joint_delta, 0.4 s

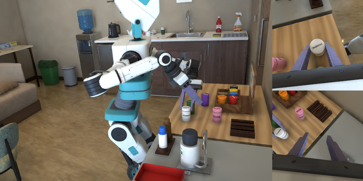R joints 95 111 -77 132 -80 69 2, 371 -395 1011, 54 20 -82, 34 -94 0, 60. L joints 61 2 -70 91 -102 76 -31, 341 -191 869, -21 -54 -81, -94 35 0, 46. Torso joints 324. Base. Camera 262 -1449 1459, -14 93 -35, 99 12 -8

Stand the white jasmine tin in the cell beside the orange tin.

R500500500501500500501500 L524507517535506520557490 B500500500
